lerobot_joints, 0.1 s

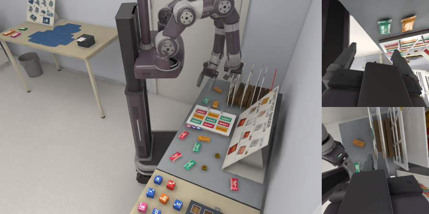R joints -7 32 34 101 -81 -26 25, 443 -46 209, 21 46 -86, 91 -41 1, 14. L joints -12 54 44 83 68 39 -20, 286 5 85, -37 -52 -77, 63 -75 21, 94. Torso joints 828. Base. Camera 100 -1232 1016, -6 75 -66, 100 4 -5
{"right_j1.pos": -7.1, "right_j2.pos": 31.7, "right_j3.pos": 34.3, "right_j4.pos": 101.2, "right_j5.pos": -80.9, "right_j6.pos": -25.6, "right_j7.pos": 24.7, "right_grip.pos": 14, "left_j1.pos": -12.4, "left_j2.pos": 54.0, "left_j3.pos": 43.7, "left_j4.pos": 82.7, "left_j5.pos": 67.7, "left_j6.pos": 39.4, "left_j7.pos": -19.9, "left_grip.pos": 100, "t1.pos": 827.8, "forward.pos": 0.0, "left.pos": 0.0, "turn_left.pos": 0.0}

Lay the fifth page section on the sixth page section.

{"right_j1.pos": -9.4, "right_j2.pos": 34.6, "right_j3.pos": 35.2, "right_j4.pos": 97.5, "right_j5.pos": -77.7, "right_j6.pos": -25.1, "right_j7.pos": 23.8, "right_grip.pos": 14, "left_j1.pos": -12.4, "left_j2.pos": 54.0, "left_j3.pos": 43.8, "left_j4.pos": 82.7, "left_j5.pos": 67.7, "left_j6.pos": 39.5, "left_j7.pos": -20.0, "left_grip.pos": 100, "t1.pos": 827.8, "forward.pos": 0.0, "left.pos": 0.0, "turn_left.pos": 0.0}
